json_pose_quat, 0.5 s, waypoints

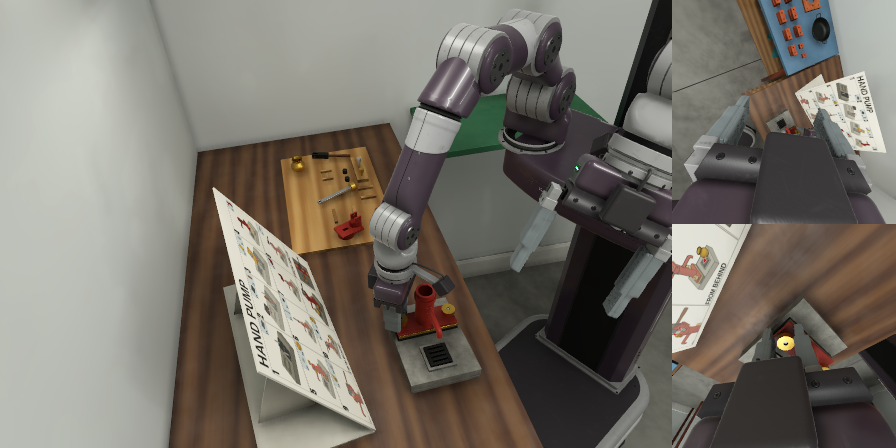R 499 -137 66, 0 0 -100, -88 -48 0, 29. L 518 142 402, 51 -5 -86, 42 -86 30, 94. Base. Camera 909 292 815, -43 -62 -66, -77 63 -8
{"right": {"position": [0.499, -0.137, 0.066], "rotation": [0.000, -0.860, 0.511, 0.002], "gripper": 0.029}, "left": {"position": [0.518, 0.142, 0.402], "rotation": [0.093, 0.932, 0.248, 0.246], "gripper": 0.094}, "base": [0.000, 0.000, 0.000]}

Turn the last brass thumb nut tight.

{"right": {"position": [0.503, -0.128, 0.066], "rotation": [0.002, -1.000, -0.023, 0.000]}}
